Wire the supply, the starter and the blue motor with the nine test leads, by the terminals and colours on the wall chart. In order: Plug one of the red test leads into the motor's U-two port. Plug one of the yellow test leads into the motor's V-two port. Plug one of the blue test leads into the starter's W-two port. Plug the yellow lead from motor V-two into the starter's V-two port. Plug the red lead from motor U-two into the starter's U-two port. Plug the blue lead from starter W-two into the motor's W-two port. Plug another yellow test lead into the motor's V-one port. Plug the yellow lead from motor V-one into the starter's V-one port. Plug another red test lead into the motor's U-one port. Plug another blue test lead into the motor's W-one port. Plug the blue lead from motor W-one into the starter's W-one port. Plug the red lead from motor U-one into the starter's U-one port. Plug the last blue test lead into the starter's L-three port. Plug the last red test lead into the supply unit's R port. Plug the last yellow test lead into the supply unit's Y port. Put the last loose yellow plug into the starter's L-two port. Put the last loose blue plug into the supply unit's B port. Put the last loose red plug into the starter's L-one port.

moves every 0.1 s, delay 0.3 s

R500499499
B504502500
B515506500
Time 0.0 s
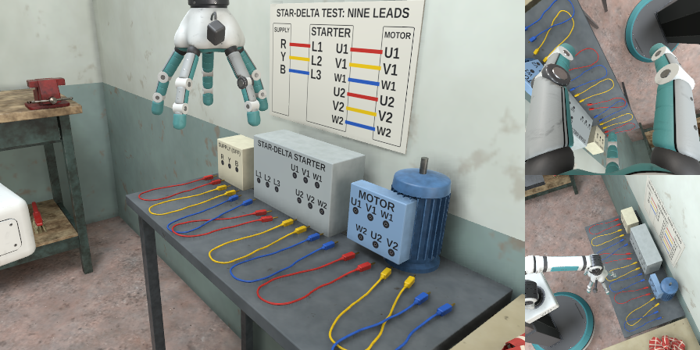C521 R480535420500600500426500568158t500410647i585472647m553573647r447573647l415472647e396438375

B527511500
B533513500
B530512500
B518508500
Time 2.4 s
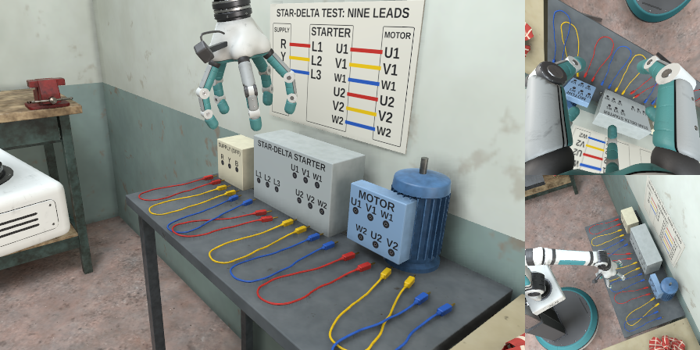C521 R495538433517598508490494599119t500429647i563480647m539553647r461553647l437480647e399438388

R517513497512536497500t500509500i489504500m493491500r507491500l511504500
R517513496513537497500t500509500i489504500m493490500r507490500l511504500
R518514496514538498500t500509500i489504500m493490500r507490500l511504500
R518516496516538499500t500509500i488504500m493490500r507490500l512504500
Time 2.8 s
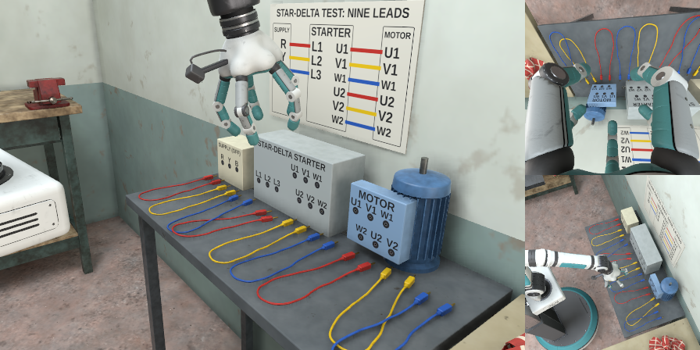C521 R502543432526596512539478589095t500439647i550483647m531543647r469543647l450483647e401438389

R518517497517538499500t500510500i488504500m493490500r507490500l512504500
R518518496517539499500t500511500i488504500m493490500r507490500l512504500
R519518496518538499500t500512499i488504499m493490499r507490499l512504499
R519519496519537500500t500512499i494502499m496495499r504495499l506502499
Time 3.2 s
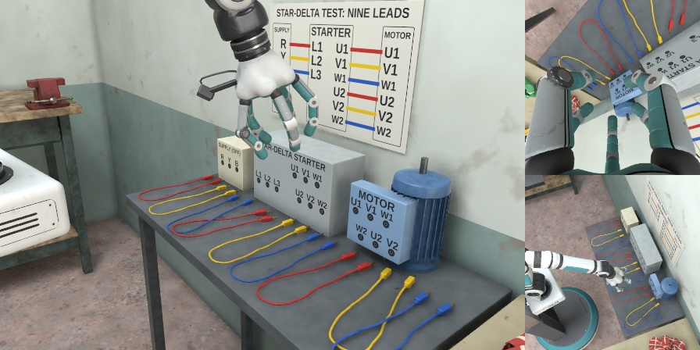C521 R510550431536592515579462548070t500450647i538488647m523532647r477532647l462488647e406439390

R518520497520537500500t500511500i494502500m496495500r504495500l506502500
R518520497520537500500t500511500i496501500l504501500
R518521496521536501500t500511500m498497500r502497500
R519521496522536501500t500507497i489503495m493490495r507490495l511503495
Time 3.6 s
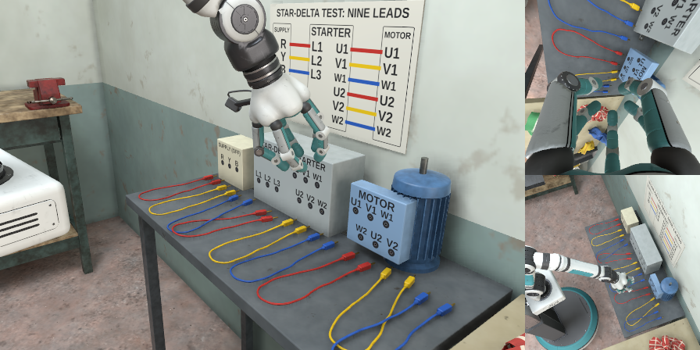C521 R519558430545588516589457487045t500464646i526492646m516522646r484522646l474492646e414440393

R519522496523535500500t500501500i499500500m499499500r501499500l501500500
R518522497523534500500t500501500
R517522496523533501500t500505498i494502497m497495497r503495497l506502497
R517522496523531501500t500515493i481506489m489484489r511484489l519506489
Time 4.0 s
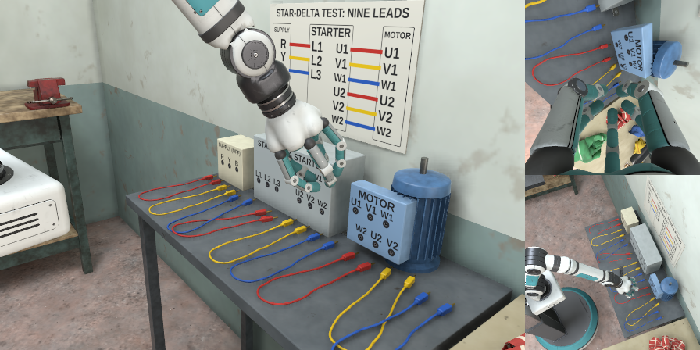C521 R527567429552584517567471432027t500476645i519494645m512516645r488516645l481494645e424443395

R516522497523529501500t500500501i502499501m502502501r498502501l498499501
R516522497522526500500t500496503m505507504r495507504
R515521496515514499500
R514519496508501497500
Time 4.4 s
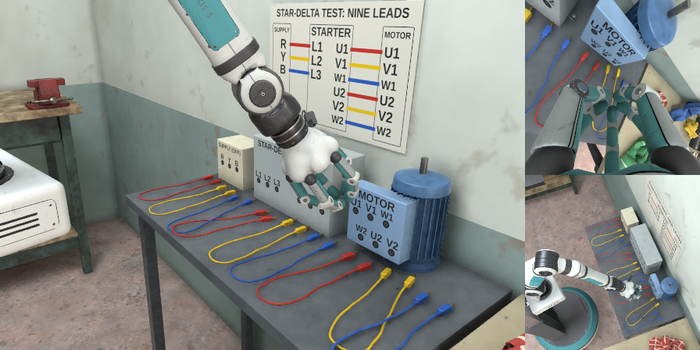C521 R535577428559578517527501404010t500483642i510496641m507509641r493509641l490496641e435448398

R512515497502491497500
R509513497498485497500i501500500l499500500
R508511497497482497500
R508511497497480498500
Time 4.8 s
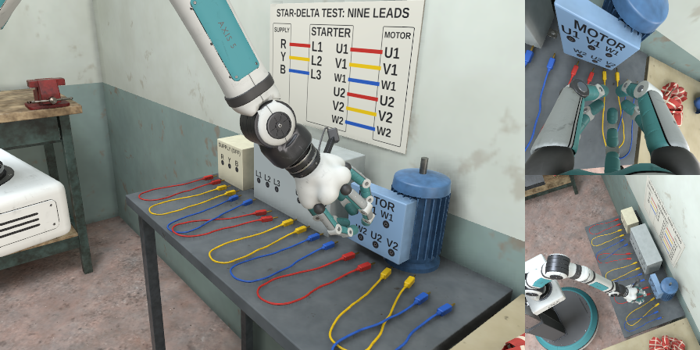C521 R542586427564574523513519403030t500477646i522492647m513518646r487518646l479492646e446455399

R508512498496479499500
R509512498496480499500
R510513497498483501500
R509513497501487503500
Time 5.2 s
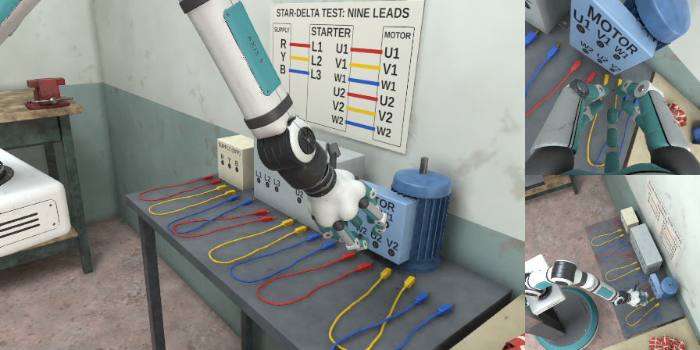C521 R546591426558573536539514409030t500476646i522492646m514519647r486519647l478492646e453460396

R508512497504494505500
R507511498505500505500
R506514502504502503500
R506517505
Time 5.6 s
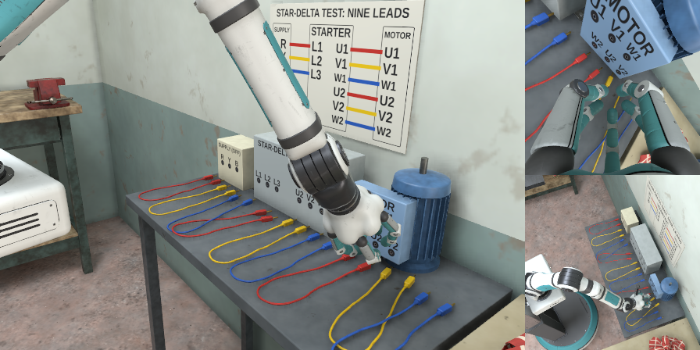C521 R550597426547575547558515420030t500476646i522492646m514519647r486519647l478492646e461467392

R506516505
R505513504500500500500
R502507502
hold
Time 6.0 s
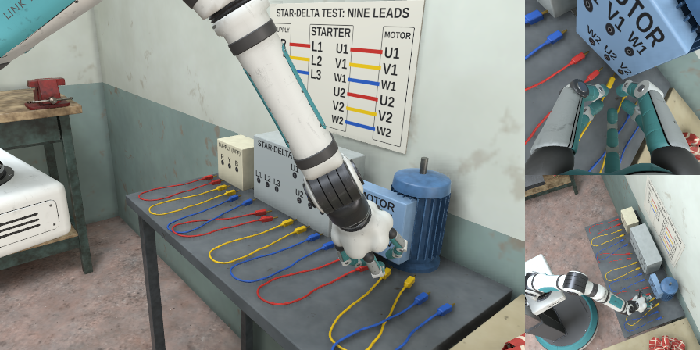C521 R553604427544574550556521420030t500476646i522492646m514519647r486519647l478492646e466474391

R499499500
hold
hold
hold
R498498499
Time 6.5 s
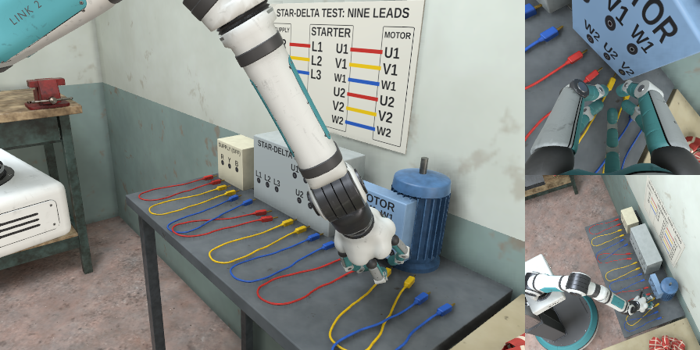C521 R555607428544575550556521420030t500476646i522492646m514519647r486519647l478492646e469477392

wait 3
R500503501t500503500i497501500m498497500r502497500l503501500
R500506502t500505500i496502500m497496500r503496500l504502500
R501508503i496502500l504502500
R502508502t500505500i495502500m497496500r503496500l505502500
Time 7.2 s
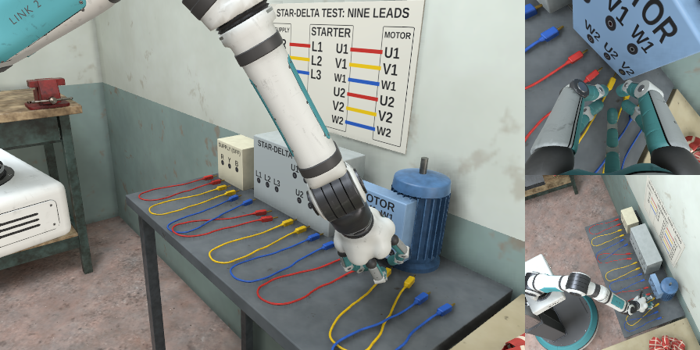C521 R555607428544575550556521420030t500476646i522492646m514519647r486519647l478492646e469477392

R501508502t500505500i495501500m497496500r503496500l505502500
R500508502i495501500m497496500r503496500l505501500
R501508502t500505500i495502500m497496500r503496500l505502500
R501508502t500505500i495502500m497495500r504495500l505502500
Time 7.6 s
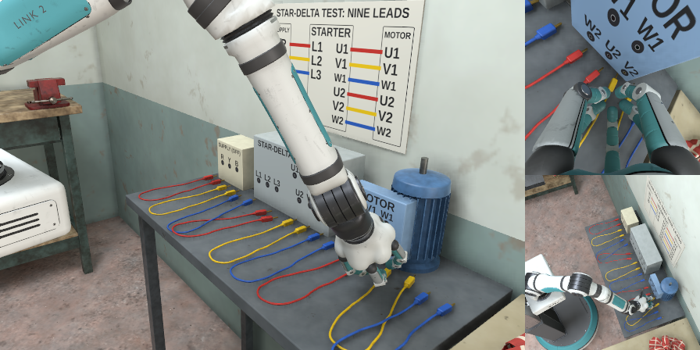C521 R555611429544575550556521420021t500481646i518494647m511515647r489515647l482494647e470480392

R500507501t500505500i495502500m496495500l505502500
R499507500t500505500i494502499m496495499r504495499l506502499
R499507500t500505499i494502499m495493501r505493501l507502499
R498506499t500506499i492503501m495493501l508502501
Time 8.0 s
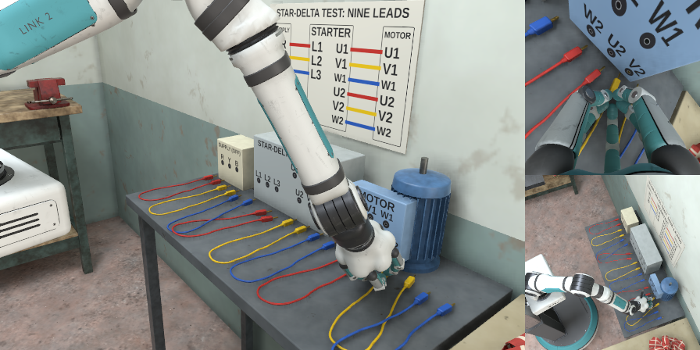C521 R556615430544575550556521420010t500487647i513496647m508511647r492510647l487496647e472483393

R495503493t500507499i491503501m494492499r506492499l509503501
R492502487i489503498m492491496r505493497l510504498
R489502483500500500500t500510498i489504496m492491495
R489503482t500513496i489504495m492491495r505492496l508504496
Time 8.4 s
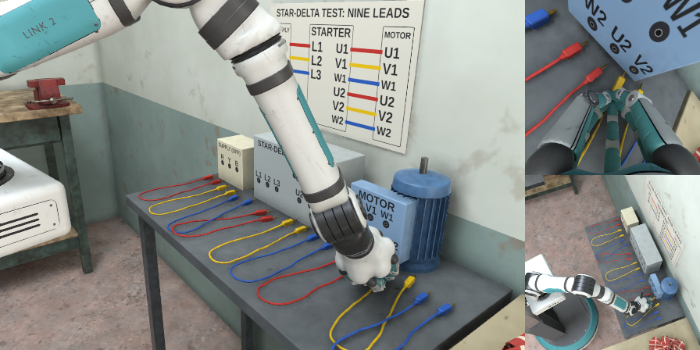C521 R556618430544574550556521420004t500489648i511496649m507509651r495507650l490496649e473485393

R489503482t500519488i476509486m483478485r513480487l522509487
R489503481t500529479i461513472m474466471r522467473l537513473
R490502481t500536471i452516458m468458457r528459459l546515459
R491501480t500535473l545515460
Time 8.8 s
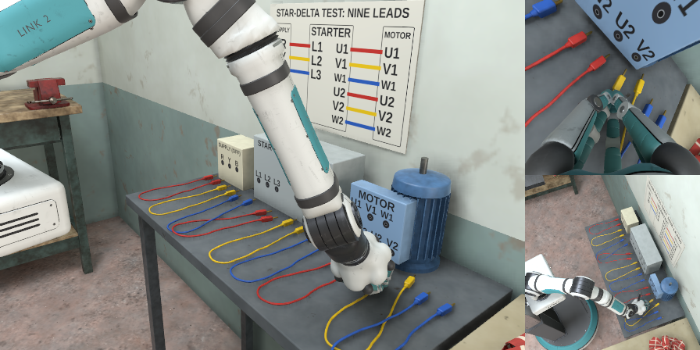C521 R553617424545574551556521420004t500489651i509497652m508509652r496507651l493497651e473484390

R492501481t500534474l544514461
R492500481
R492500482
R493500484
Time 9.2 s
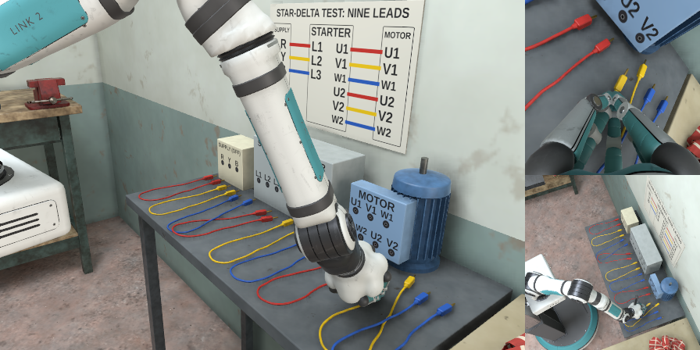C521 R550618416545574550556521420002t500491649i507498651m509507652r499507650l496499649e472482385

R495500490
hold
hold
hold
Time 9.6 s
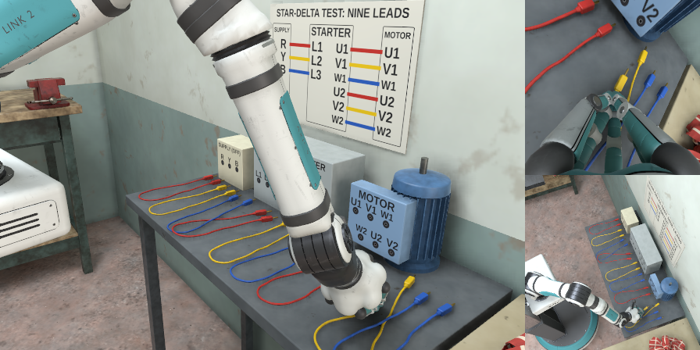C521 R547618409545574550556521420002t500491649i507498651m509507652r500507650l496499649e472481380

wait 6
R499493502
R500484504t500533475i456514463m468461461r524460462l543513462
R501476506t500522483i466511474m475470472r516472477l531509475
R500474509500501500500t500501494i492503490m490491488r502492490l507501491
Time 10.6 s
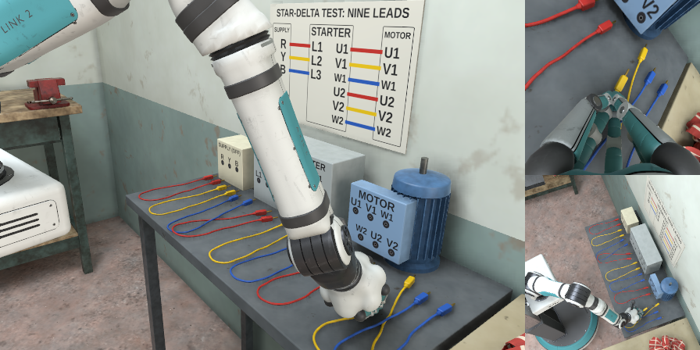C521 R547618408544574550556521420002t500491649i507498651m509507652r500507650l496499649e471481380

R494480522500505499500t500484497i516495497m506513496r487512497l482493497
R490489536501509499500t500483499i520494499m506511495r486515499l480494497
R500494544501513499500t500486500i520495500m508514497r487515500l479494500
R513494546501515499500i511497499m506509499r493508499l488497500
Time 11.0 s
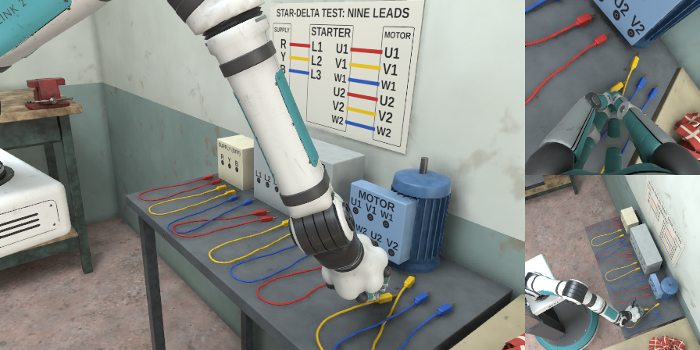C521 R547610411545574550555521419003t500490648i507497650m508508652r498507650l494498650e468475382

R511496545501514499500m503505500r497503498l496499500
R501500542501512498500r499501499
R497507531501509498500
R499515518
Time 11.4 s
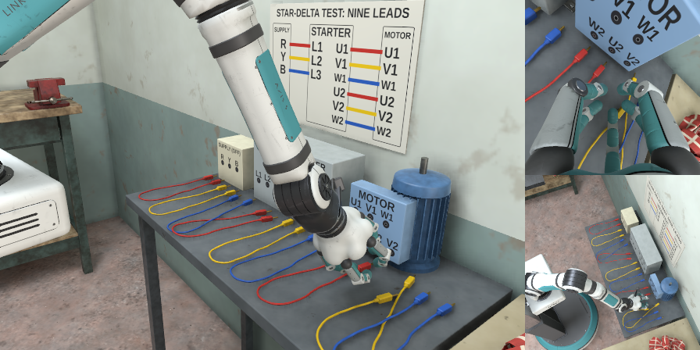C521 R550606431555573541539521410036t500473647i525492647m516521646r485521647l474492647e464472399

R501513508
R501505502500500500500
hold
hold
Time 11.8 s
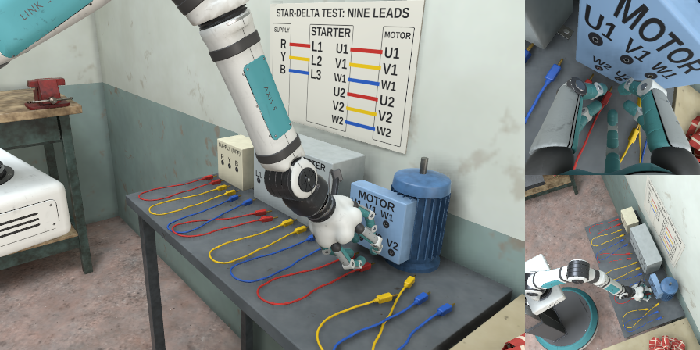C521 R549610442560572535530521407038t500473647i526492646m516521647r484522646l474492647e465475406

R502506499
R505512499
R505513499
R503510500t500502500i499500500m499499500r501499500l502500500
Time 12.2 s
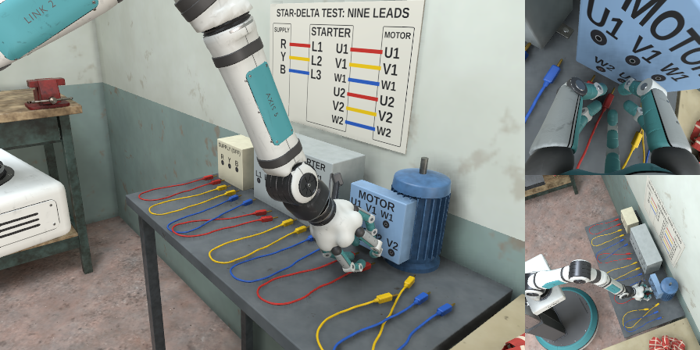C521 R550611443560572535530521407038t500473647i526492646m516521647r484522646l474492647e466476407

R501506500t500501500r500499500l501500500
Rt500506497i492503497m494492496r504493497l508503497
R500503500t500515493i480506490m487483489r510484490l518507490
Rt500517491i477507487m486480486r512481487l521508487
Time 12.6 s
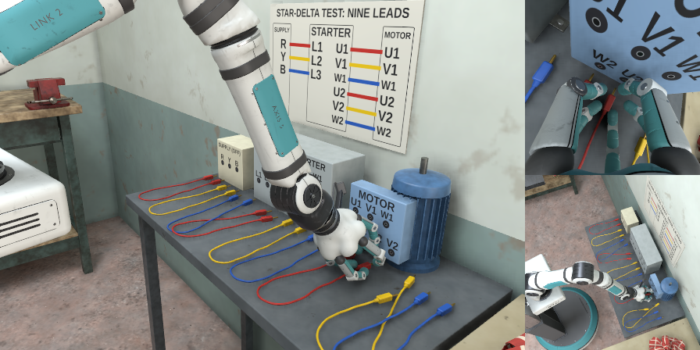C521 R552616443560572536530521407037t500473647i526492646m516521647r486521646l476492646e468481407

R499501500t500518489i475508483m485480483r514478483l524510482
Rt500511493i485505489m490487489r509481486l518511486
R499500499l518512486
R499500499t500512492i485506488m488485486r510479483l522514482
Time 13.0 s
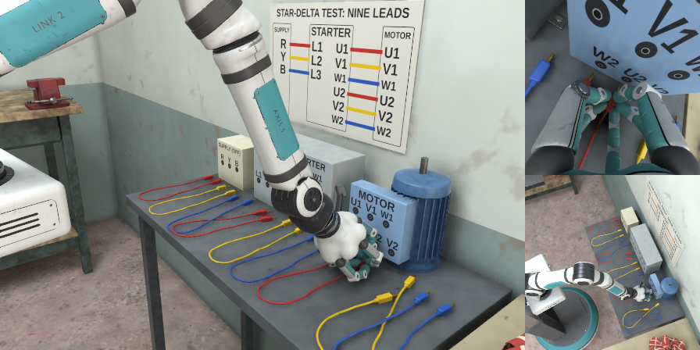C521 R552618443560572535530521407010t500486641i511496639m506508639r495514641l488492641e469482407

hold
R498496499
R494488497
R490480494
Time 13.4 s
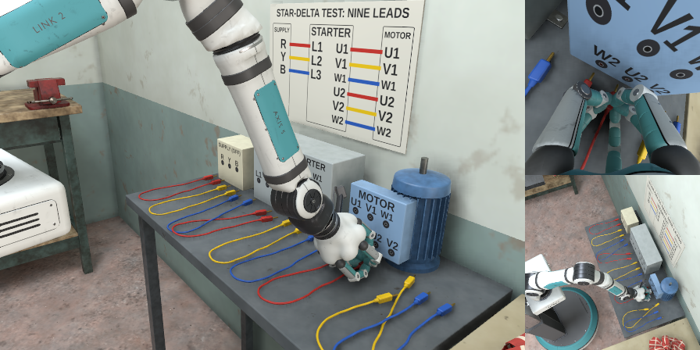C521 R552618443560572535530521407007t500488640i507497637m506507638r496513640l489491641e469482407

R487475493500498500500
R487476494500496500500
R493484498500496500500
R501494503500497500500
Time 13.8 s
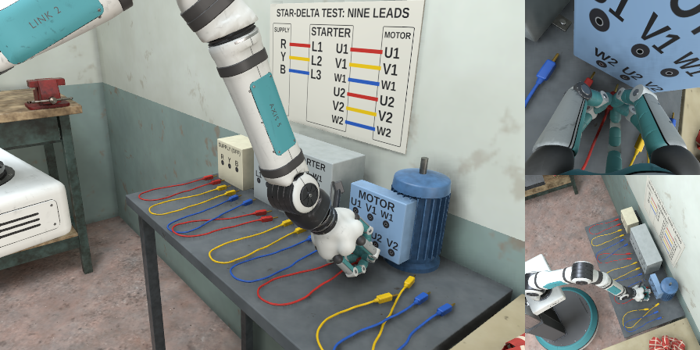C521 R550614441560572535530521407007t500489639i507497637m506507638r497513640l489491641e467478406

R503499504
R501500502
hold
hold
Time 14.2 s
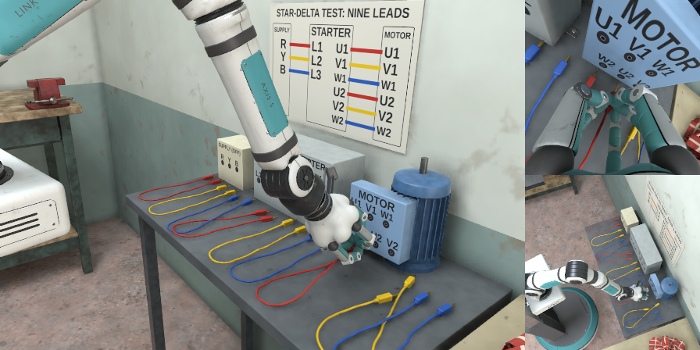C521 R547607441558572538534521408007t500489639i507497637m506507638r497513640l489491641e463473404

R504499503500501502500
R508500505499503503500
R508502504
R504503501
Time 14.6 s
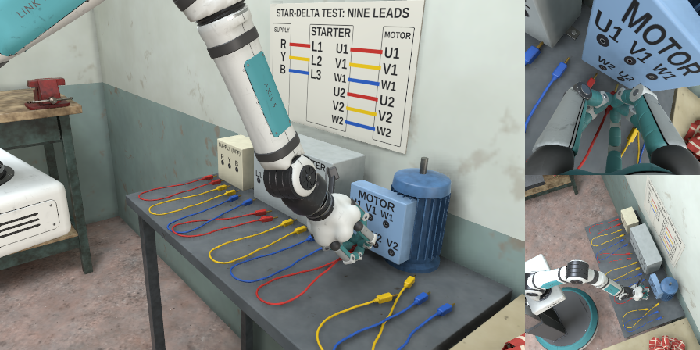C521 R548607441558572538534521409007t500489639i507497637m506507638r497513640l489491641e464473404

R503503500
R502502500
R502501500
R502499501
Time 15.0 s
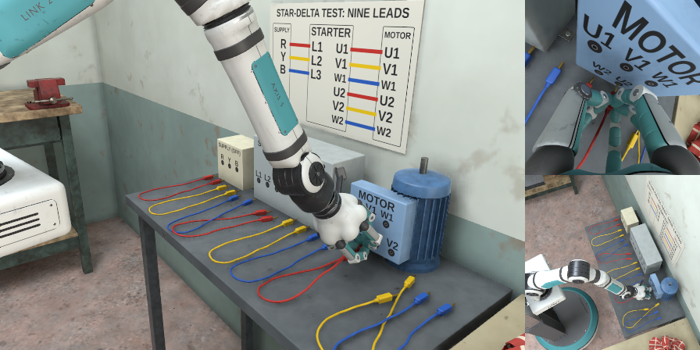C521 R551609443557574536532521408007t500489639i507497637m506507638r497513640l489491641e465475406

R502499502
R503499503
hold
hold
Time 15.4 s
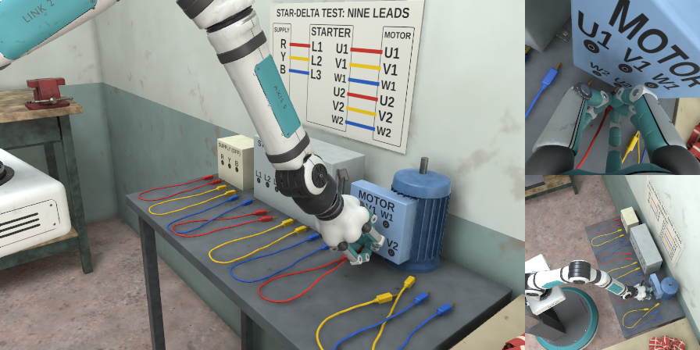C521 R552609443557574536532521408007t500489639i507497637m506507638r497513640l489491641e465476406

hold
R503499503
R506499505
R508499506
R508499507
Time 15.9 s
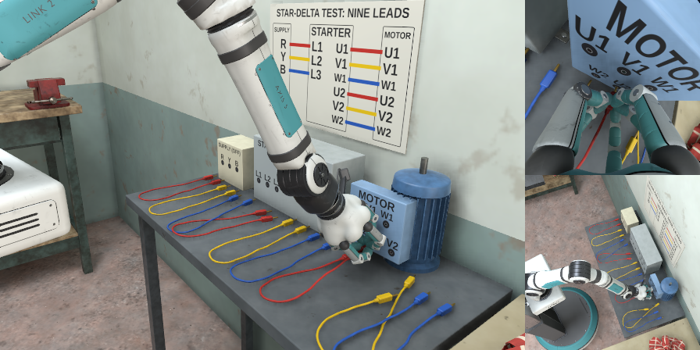C521 R553609444557574536531521407007t500489639i507497637m506507638r497513640l489491641e466476406

R507499506
hold
R500499501
R497499498
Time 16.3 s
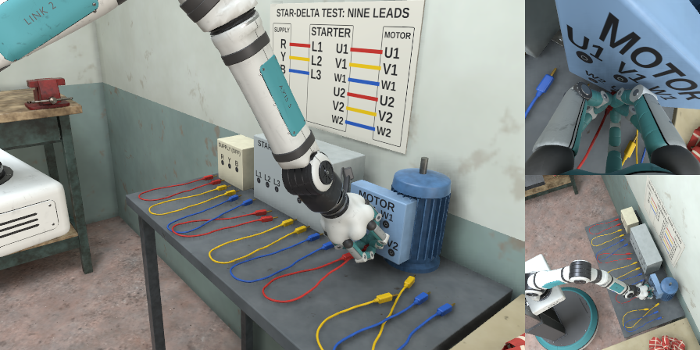C521 R555609445557574536531521407007t500489639i506497637m506507638r497513640l489491641e466478407

R496499498
hold
hold
Rt500506497i492503495m494492494r505488493l512507492
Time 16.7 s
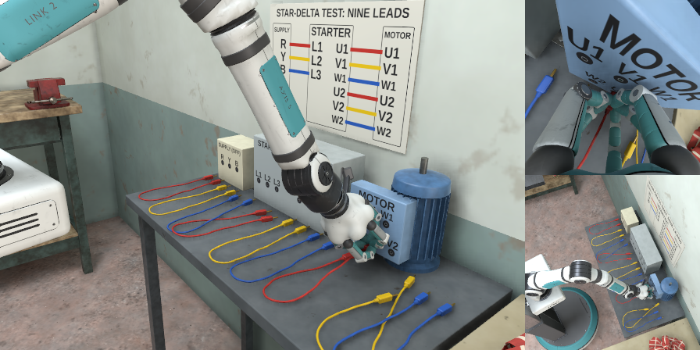C521 R555609445557573537532521408007t500489639i506497637m506507638r497513640l489491641e466477407

R497499498t500501500i499500500m499500500r500499500l501500500
Rt500499500i501500500m500501500r500501500l499500500
Rr500500499
Rt500496501i506499502m503504502r496502501l495500501
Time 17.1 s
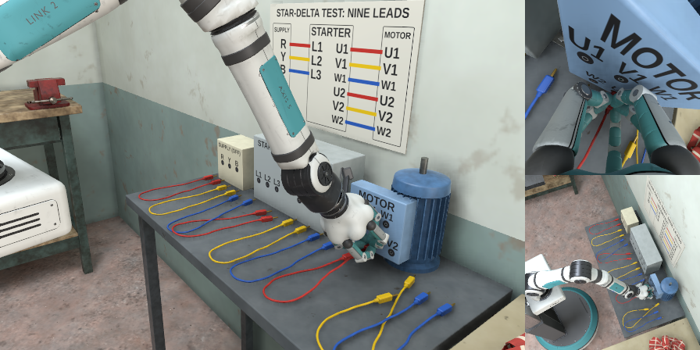C521 R554609445557573537532521408007t500488640i507497638m506507639r497513641l489491641e466477407

Rt500488504i514496506m507511505r491507503l489500503
Rt500487505i516496507m508512506r490508504l487499504
Rt500488504i517495506m507511504r490507503l488500503
Ri519495506m505507502r493504502
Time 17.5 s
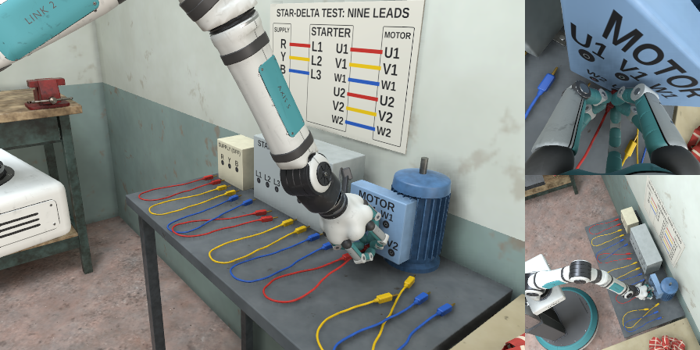C521 R554609445557574536532521408015t500485641i510496639m508511640r494516642l485490643e466477407

Rt500496501i521494506m503504501r496502501
Ri523494507m502503501
Ri524493507
R503496502500500500500i525493507
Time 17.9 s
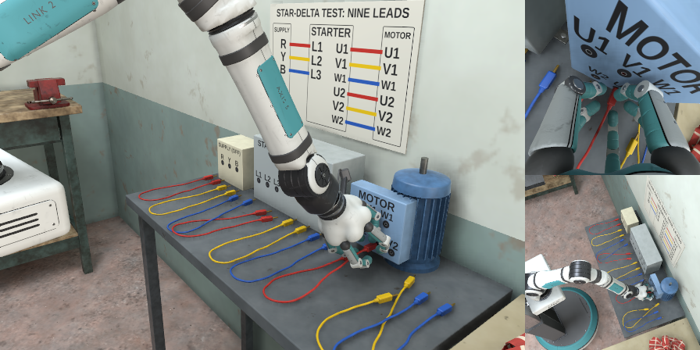C521 R553610444557574536532521407041t500471646i517494642m516523645r484523646l472491646e466477406

R502496501i526492506
R501496500i527492505
R499496500i527492505
R498495499i525492504
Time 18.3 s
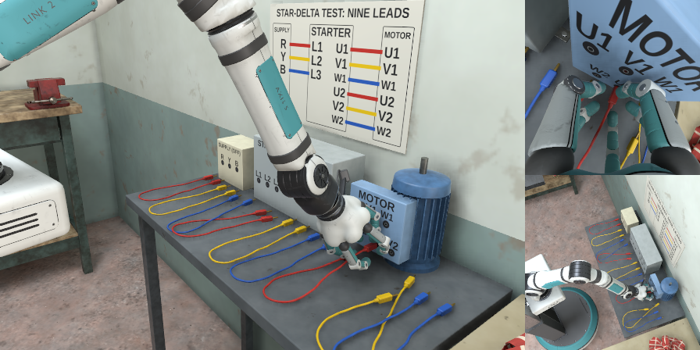C521 R552610444557574536532521407044t500470646i521493644m518524646r483524646l472490646e466477406

R496494497
R494490495t500503500i500499500m499498500r501498500l502501500
R490484492i493501499m498497500l503501500
R482481494t500503500i491502498
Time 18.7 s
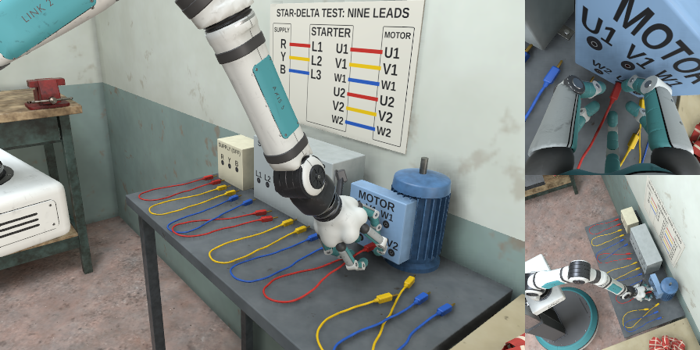C521 R551610443557574536531521407044t500470646i535490648m518524646r483524646l472490646e465476406

R473480502500499500500i491502498
R468485516500498500500i493502499
R467493531500497499500
R467498541501497499500t500502499i498501499m498498499r501498499l502501499
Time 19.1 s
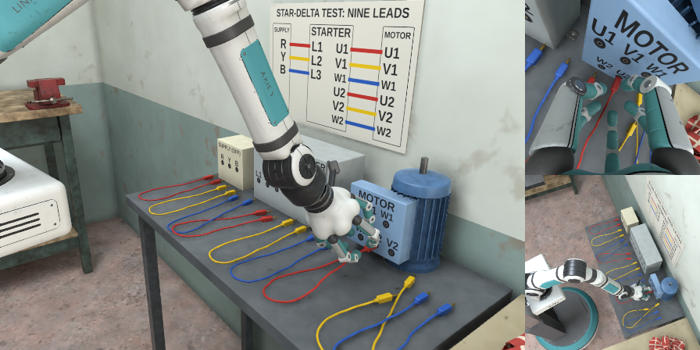C521 R545603441557574536532521408039t500473646i532490647m516522646r484522646l474491646e461470404

R467499543501498500500t500506498i494502497m495494497r505494497l507503497
R469500544501498500500t500501500i499500500m499500500r500500501l500501500
R472504545500497499500t500502499i495502499m498497499r502497499l503501499
R478509546500497499500t500496502i502500502m503503502r498503502l496498502
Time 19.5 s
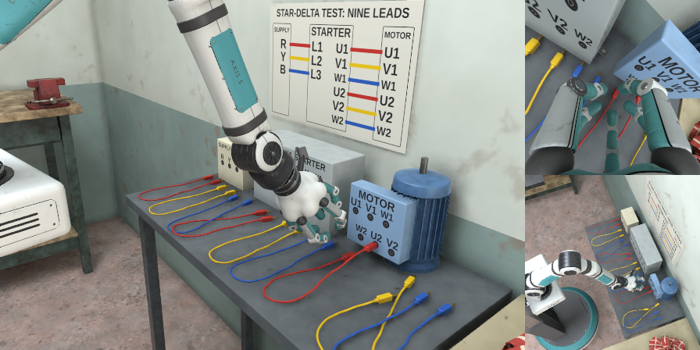C521 R531601455556573539535521409036t500474646i526491646m515521646r484521646l475492646e454464410

R487515546501497500500t500497501
R495519537501498500500
R500521521
R501515508
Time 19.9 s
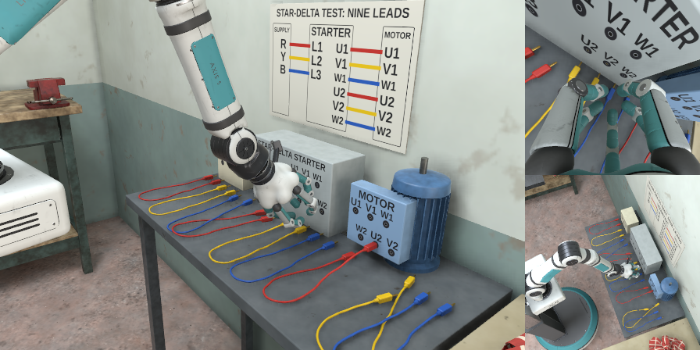C521 R521603475555572541539521410033t500475646i524493646m514519645r486520646l477492645e449466422

R501506501
hold
R500499499
hold
